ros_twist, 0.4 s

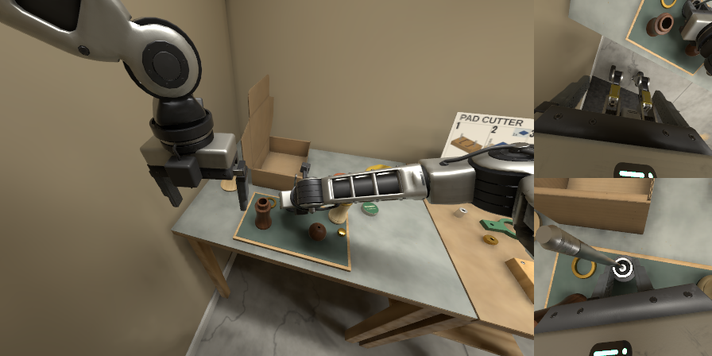R 518 -54 39, 55 10 -83, 18 -98 0, 33. L 320 121 268, 0 0 -100, 0 -100 0, 110. Base. Camera 123 6 508, 74 5 -67, 7 -100 0

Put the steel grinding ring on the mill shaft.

right_twist: {linear: {x: 0.000, y: 0.000, z: -0.007}, angular: {x: 0.00, y: 0.00, z: 0.00}}
right_gripper: {position: 0.023}
left_twist: {linear: {x: 0.000, y: 0.000, z: 0.000}, angular: {x: 0.00, y: 0.00, z: 0.00}}
left_gripper: {position: 0.110}
cmd_vel: {linear: {x: 0.000, y: 0.000}, angular: {z: 0.000}}
